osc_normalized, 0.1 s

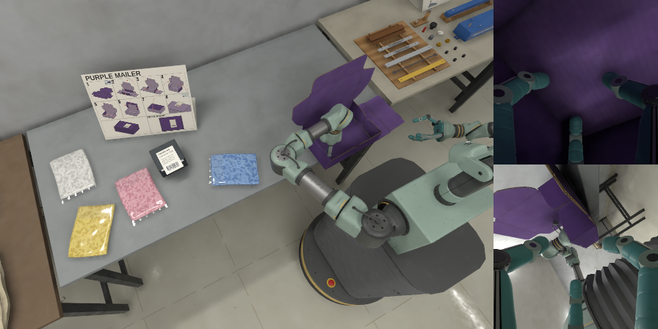R 307 -331 861, 52 85 -11, -79 43 -44, 73, tips 0 -45 147, 38 22 146, -38 22 147. L 441 51 817, 0 0 -100, 4 -100 0, 73, tips 0 44 146, 38 -22 146, -39 -22 146. Base. Camera 26 657 1978, 39 -20 -90, -46 -89 0

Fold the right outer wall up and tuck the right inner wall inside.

[0.007, -0.007, -0.095, -0.024, -0.004, 0.009, -0.02, 0.000, 0.000, 0.000, 0.000, 0.000, 0.000, 0.000, 0.000, 0.000, 0.000, 0.000, 0.000, 0.000, 0.000, 0.000, -0.02, 0.000, 0.000, 0.000, 0.000, 0.000, 0.000, 0.000, 0.000, 0.000, 0.000, 0.000, 0.000]
